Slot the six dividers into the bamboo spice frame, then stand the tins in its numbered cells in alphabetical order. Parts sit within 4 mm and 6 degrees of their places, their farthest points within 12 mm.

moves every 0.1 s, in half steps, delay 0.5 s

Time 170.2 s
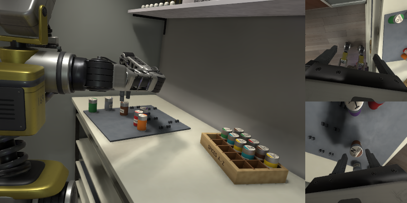C516 R466588553500600500461500408055e500546490 L380545509500600500599500514110e317501476

hold
hold
R500500500500500500483
hold
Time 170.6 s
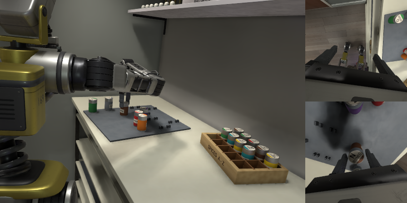C516 R466595553500600500461500408055e500548489 L380545509500600500599500514110e317501476

hold
hold
R500496500500500500494
R500484500
R503464499
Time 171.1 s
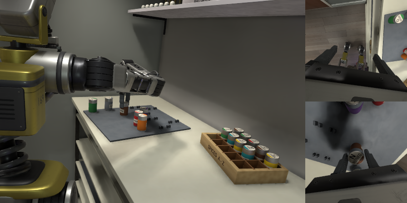C516 R466595553500600500461500408042e500549489 L380545509500600500599500514110e317501476

R508434493
R518410482
R543414459500502500500
R568432436e564466447
R584450421498504499500e574468428
